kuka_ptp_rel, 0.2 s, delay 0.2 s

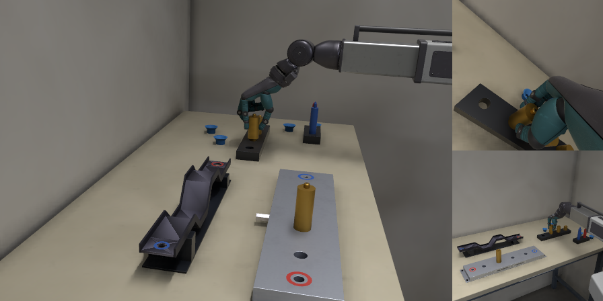R joints -18 90 155 4 -52 -6, 753 252 889, 1 0 -100, 92 38 1, 23, tips 15 26 122, 24 64 123, 6 63 122, -8 30 74, -17 31 65. Torso joints 593. Base. Camera 122 1294 1214, 54 -78 -32, -81 -58 4

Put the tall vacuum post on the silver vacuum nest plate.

PTP_REL {A1 -2.98, A2 0.86, A3 -17.7, A4 -2.23, A5 -0.77, A6 3.66}
GRIP(7.7)
SET_thumb({thumb_x 0.0, thumb_y 4.6, thumb_z -2.4})
SET_index({index_x 0.1, index_y -2.1, index_z -1.1})
SET_middle({middle_x 0.1, middle_y -1.1, middle_z -0.4})
SET_ring({ring_x 0.1, ring_y -0.7, ring_z -2.2})
SET_little({little_x 0.2, little_y 0.3, little_z -1.7})
